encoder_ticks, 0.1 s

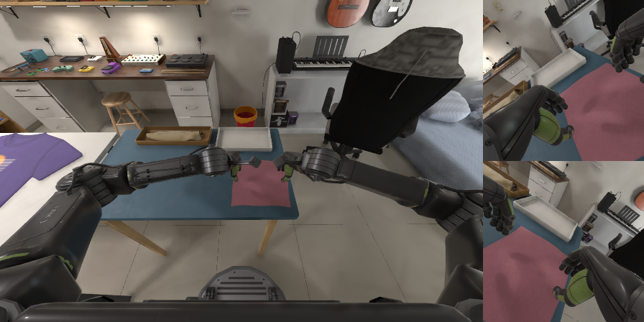R joints 60 53 -73 122 -143 70 -108, 467 -156 840, 2 14 -99, 100 3 3, 34, tips 15 22 124, 21 72 126, 4 71 125, -13 72 122, -27 74 109. L joints 65 29 -80 114 33 -80 80, 468 15 841, 1 -13 -99, -100 9 -3, 34, tips 15 -22 124, 21 -72 126, 4 -72 125, -12 -72 122, -28 -74 109. Torso joints 366. Base. Head 0 49. Camera 101 -4 1332, 66 0 -75, 0 -100 0
2726,2647,1212,3437,424,2849,819,34,15,22,124,21,72,126,4,71,125,-13,72,122,-27,74,109,2786,2378,1137,3344,2419,1132,2961,34,15,-22,124,21,-72,126,4,-72,125,-12,-72,122,-28,-74,109,366,0,0,2048,2049,2602

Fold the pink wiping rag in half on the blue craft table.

2726,2644,1212,3437,423,2853,820,34,15,22,124,21,71,125,4,71,126,-13,72,122,-27,74,109,2785,2380,1138,3346,2419,1134,2960,34,15,-22,124,21,-72,126,4,-72,125,-12,-72,122,-27,-74,109,366,0,-20,2047,2049,2602
